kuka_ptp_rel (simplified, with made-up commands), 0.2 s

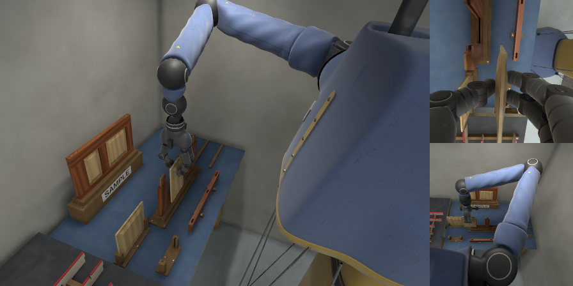R joints 98 28 -109 128 -74 -1 10, 532 -63 334, -6 -1 -100, -100 2 6, 9, tips 0 -17 176, 15 14 178, -15 15 178. Torso joints 933. Base. Camera 246 601 972, 19 -80 -58, -95 -30 11

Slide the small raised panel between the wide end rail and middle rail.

PTP_REL {A1 3.13, A2 5.24, A3 0.13, A4 1.26, A5 -1.04, A6 1.68, A7 -3.66}
GRIP(0.0)
SET_torso({t1 -0.9})
